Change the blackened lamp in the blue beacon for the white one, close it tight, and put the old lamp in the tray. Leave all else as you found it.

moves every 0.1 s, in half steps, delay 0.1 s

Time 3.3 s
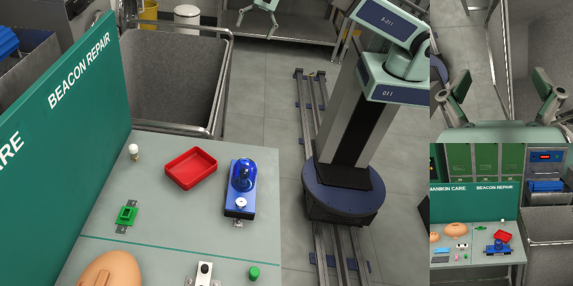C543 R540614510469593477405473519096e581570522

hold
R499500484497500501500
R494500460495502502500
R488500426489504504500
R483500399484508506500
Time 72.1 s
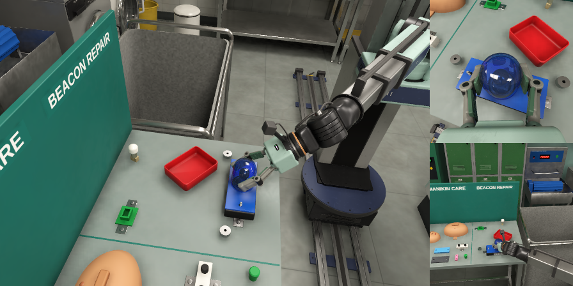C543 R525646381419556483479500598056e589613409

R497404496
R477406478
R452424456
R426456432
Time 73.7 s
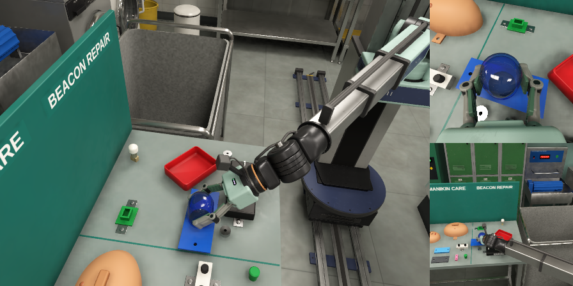C543 R500652357418555483480500598056e564621385

R500510500501500498522
hold
hold
R500500500500500500500
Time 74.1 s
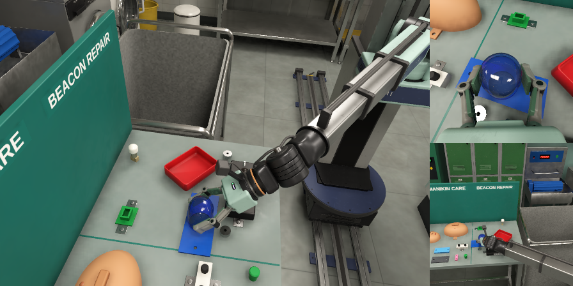C543 R500654357419556483479500598078e563622385

hold
hold
R516482503
R534460507
R560436517500498500500
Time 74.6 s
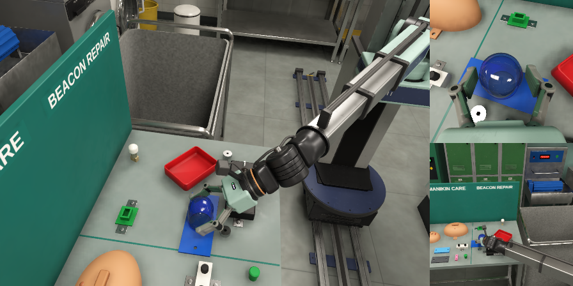C543 R501653357419556483479500598078e566619385

R576424527
R590422540500494500500
R594430553500492500489
R597444567500490500500
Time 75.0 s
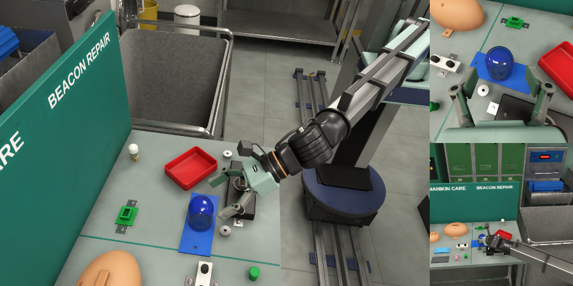C543 R515640362419556481477500597078e579608393

R595458575500490500479
R590476582500490500500
R579492581500490500489
R561506573500492500500
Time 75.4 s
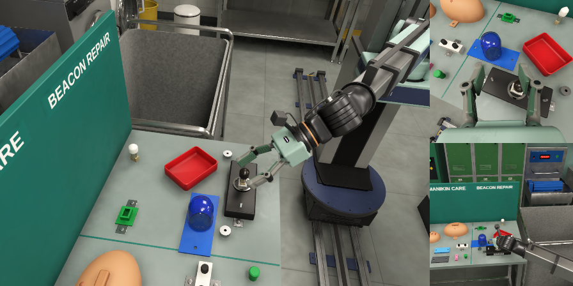C543 R531633376420556476471500596053e594604410

R542514557500494500500
R522512534
hold
R501502503
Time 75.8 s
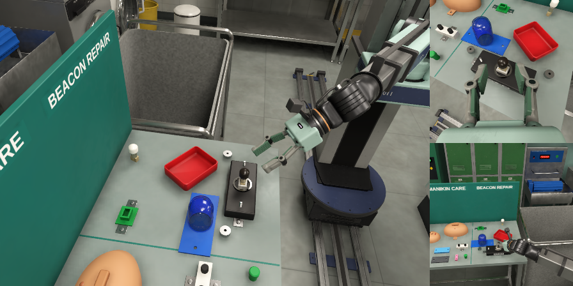C543 R538635385421556473468500595046e600605419

hold
hold
R485514495
R469528490
R454542485
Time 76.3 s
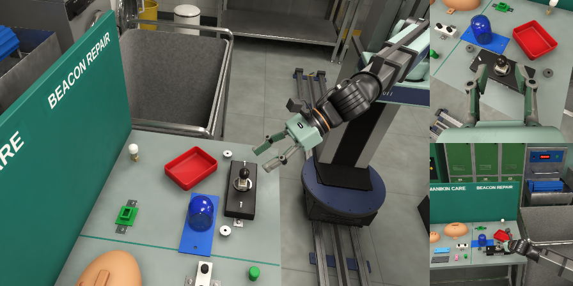C543 R537636385421556474468500595046e598607418

R452546484
R458540485
R467530489
R481518493
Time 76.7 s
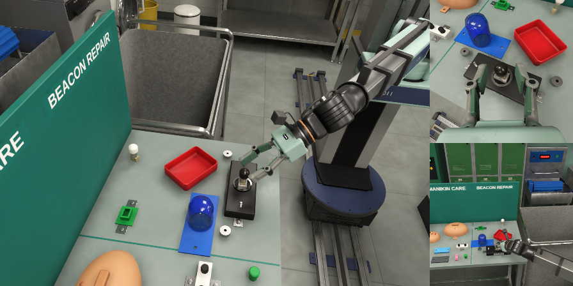C543 R529644382421556474468500595046e591613415

hold
hold
R500500500500500500469
hold
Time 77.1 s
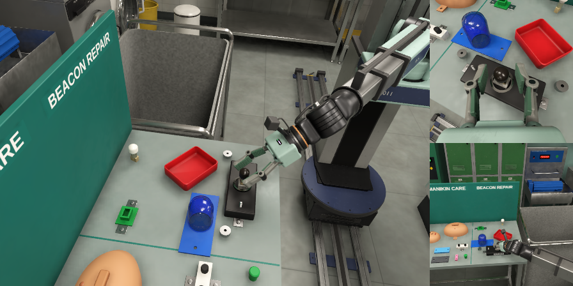C543 R527645381421556474468500595046e590614414

hold
hold
hold
hold
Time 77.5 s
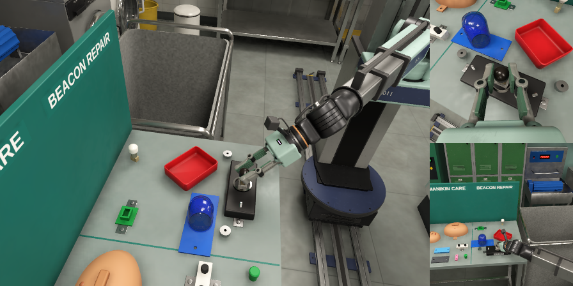C543 R527645381421556474468500595023e590614414

R500488500
R500476500500500500490
R500468500
R497466501
R482468509
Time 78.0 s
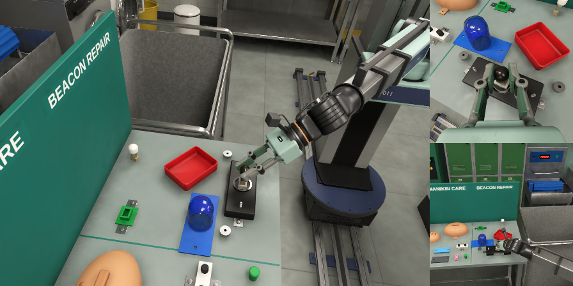C543 R528641381421556474468500595022e589610414

R462472520
R436480534499502502500
R413490543499504502500
R399498550
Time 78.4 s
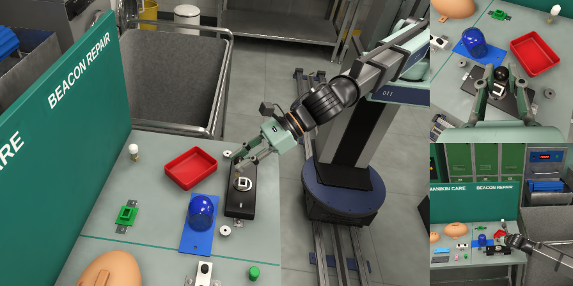C543 R520637385421556474469500595022e581606418

R397500551500504500500
R402502549500504500500
R413504545
R437516535
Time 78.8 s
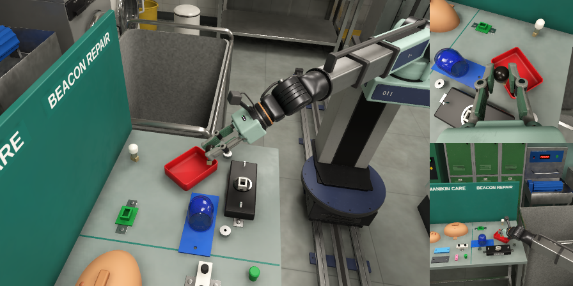C543 R502637394420555476471500596022e566607424

R462526520500502500500
R485524508
hold
hold
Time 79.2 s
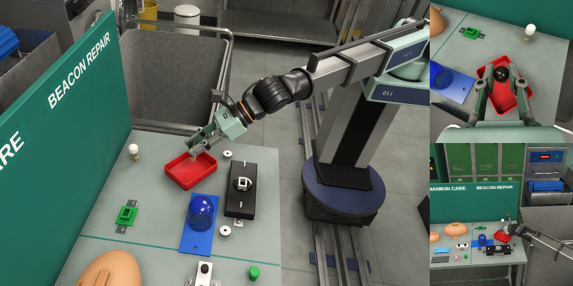C543 R496640397420555477472500596022e561610425

hold
hold
R500518500
R500536500
R500548500
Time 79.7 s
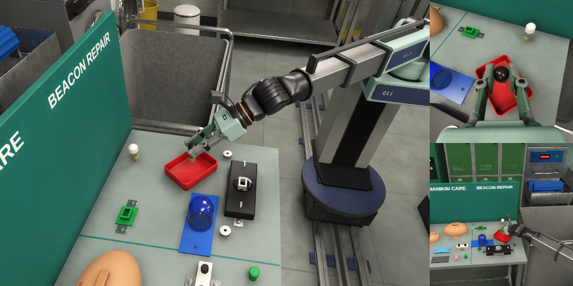C543 R496642397420556477472500596022e561612425

R500546500
R500538500
R500530500
hold
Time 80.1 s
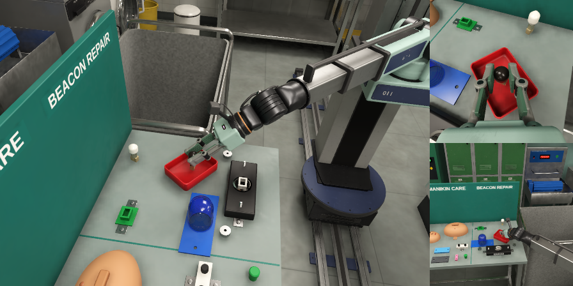C543 R496650397420555477472500596022e561618426

R500506500500500500517
hold
hold
hold
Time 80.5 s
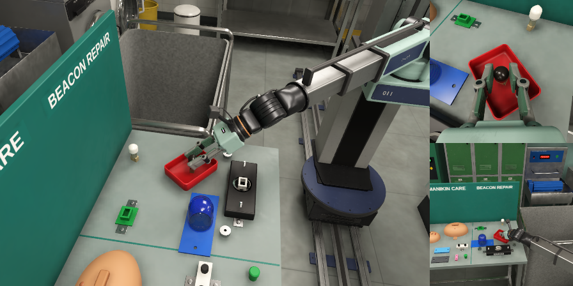C543 R496651397420555477472500596040e561619425

hold
hold
R508480502
R517460506
R530438516
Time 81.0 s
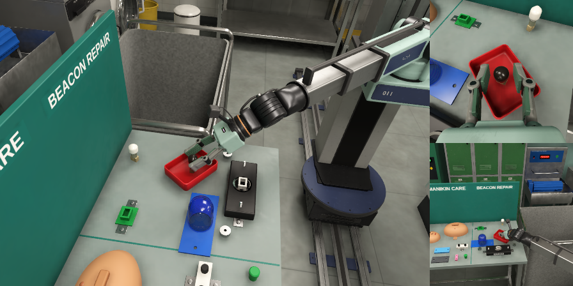C543 R497649398420556477472500596040e562617426

R530432525499498502500
R492450536
R443472542500498504503
R403496543500498504500
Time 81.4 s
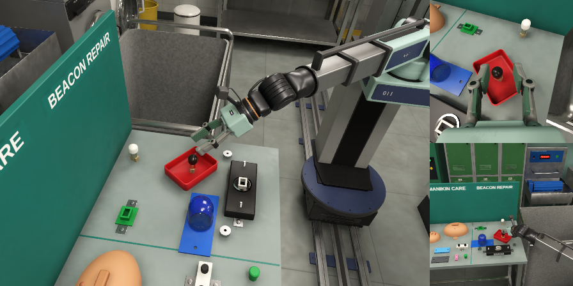C543 R497639403420555476471500596040e563609431

R391506540500498504504
R394510534498498504500
R403512528498498504500
R422510521
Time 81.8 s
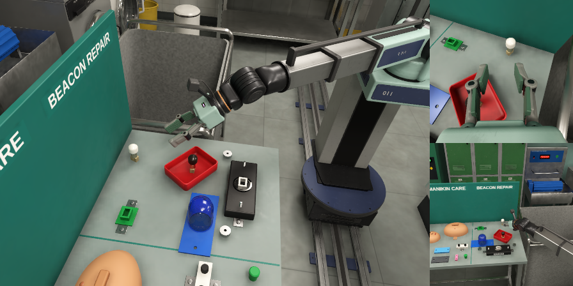C543 R478641409419553474470500595044e546611436

R441508517
R465504508499500502500
R485502504499500502503
hold
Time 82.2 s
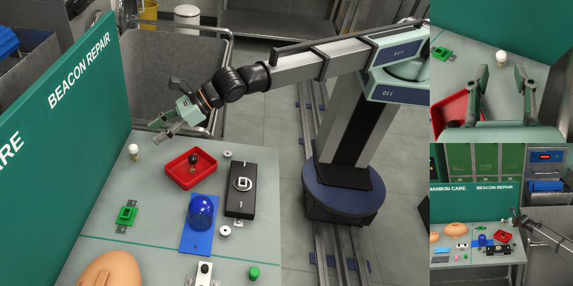C543 R470642411418552474470500595044e539613438

hold
hold
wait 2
R477512492
R455526483
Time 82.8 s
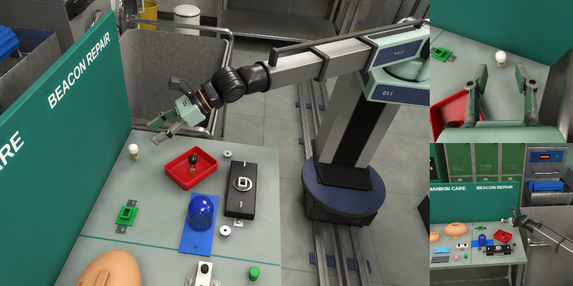C543 R470642411418551474470500595047e538613438

R436542477
R433546478
R445544481
R458536487
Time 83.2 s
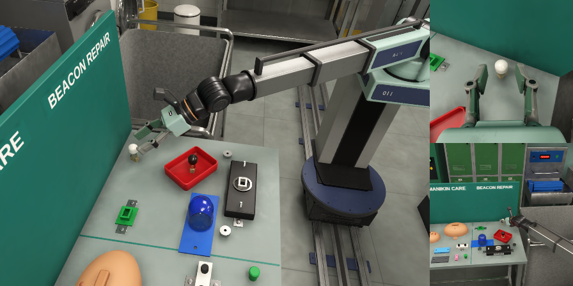C543 R459649408418551474470500595047e527619434

R477522492
hold
hold
R500500500500500500468
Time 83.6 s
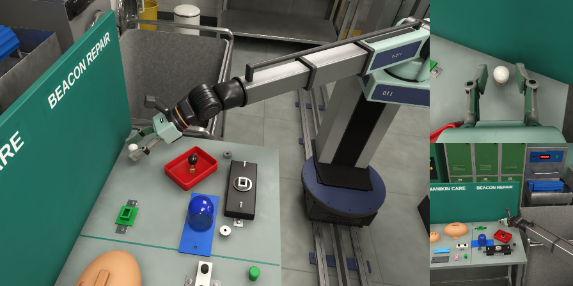C543 R456652407418551474470500595047e524622433

R500500500
hold
hold
hold
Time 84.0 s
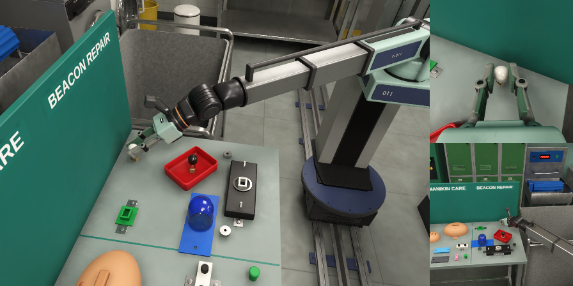C543 R456652407418551474470500595023e524622433

hold
R500474500
R500446500
R508412497501502498500
R519398493500508496500
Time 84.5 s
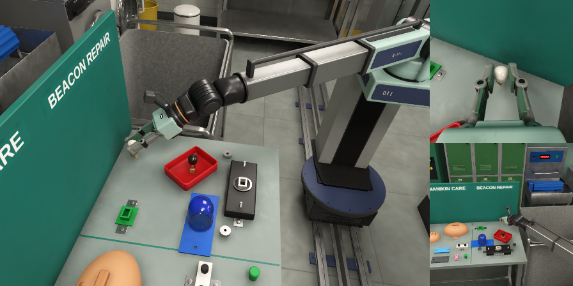C543 R456645407418552474470500595023e525615433

R553418481500522487500
R585452469500538482500
R609484460500550480500
R616496459501556483500
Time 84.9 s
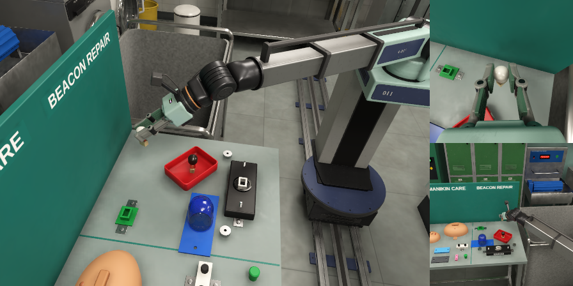C543 R468634402420559489488502599023e535602422

R618500460502558486500
R619500458503558488500
R620500457505558494500
R620502456505560498500
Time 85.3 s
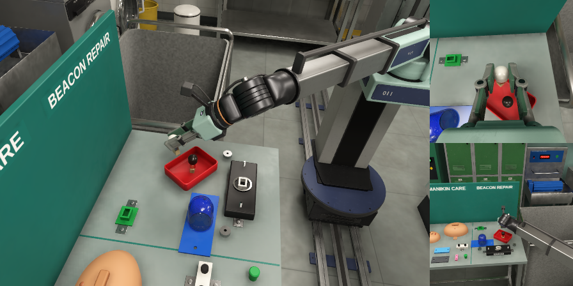C543 R489634395426565516522501598023e550599401

R620502457507560503500
R620502456508558506500
R620500457510558511500
R619502458511556514500
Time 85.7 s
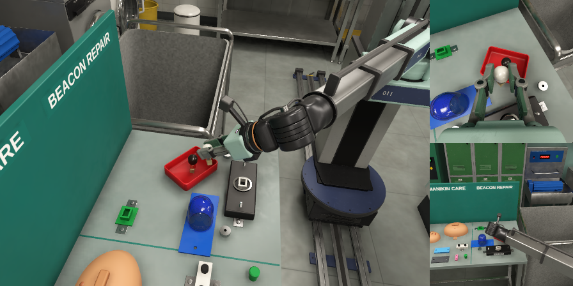C543 R510634387434561544554498584023e564601381

R609510460510550516500
R593522466510542516500
R558536479508528511500
R527544489
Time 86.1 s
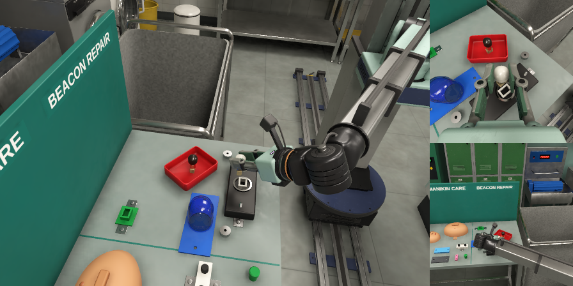C543 R527637381443552563574500567023e574608365

R508534497
hold
hold
hold
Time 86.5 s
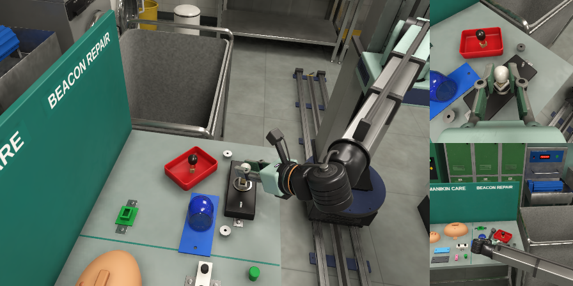C543 R528641381444552565575499566023e575612364

hold
R499500502
R499502502
R499506502
R500510500
R500512500
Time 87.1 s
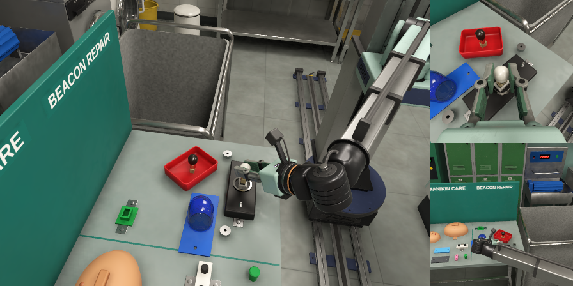C543 R528642381444552565575499566023e574613364

R500512500
R500512500
R500514500500500500500
R500514500
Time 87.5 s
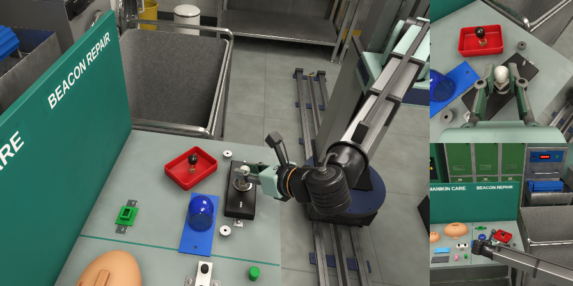C543 R527644381444552565575500566023e575615364

R500510500
R500508500
hold
hold
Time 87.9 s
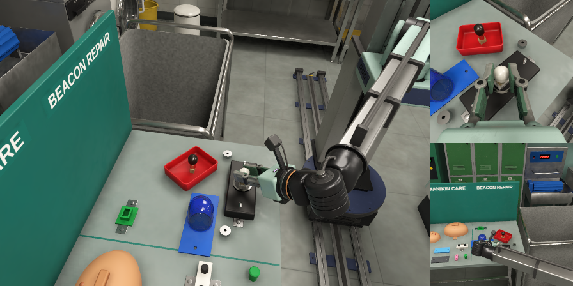C543 R528645381444551565575500566023e575616364

R500502500500500500523
hold
hold
R500500500
hold
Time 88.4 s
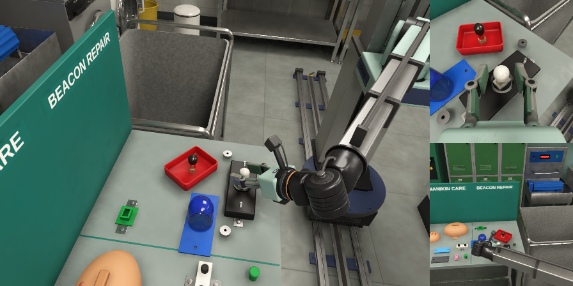C543 R528646381444551565575500566046e575616364

hold
R500496500
R501476498
R503452495498498499500
R504432482496486494500
